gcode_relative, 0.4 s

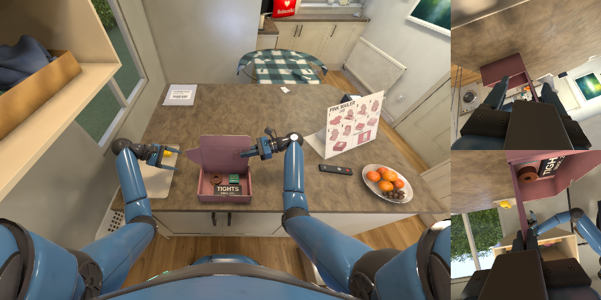R 551 -79 1101, -4 94 -34, -100 -4 0, 9. L 542 231 1059, 17 -76 -63, 86 -21 48, 70. Base. Head 0 52. Camera 106 0 1686, 62 0 -78, 0 -100 0

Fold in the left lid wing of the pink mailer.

T1 G91 G1 X0.0 Y0.0 Z0.0 A0.0 B0.0 C0.0 S0.1
T2 G91 G1 X49.2 Y-7.9 Z7.9 A-16.4 B23.7 C0.9 S70.3
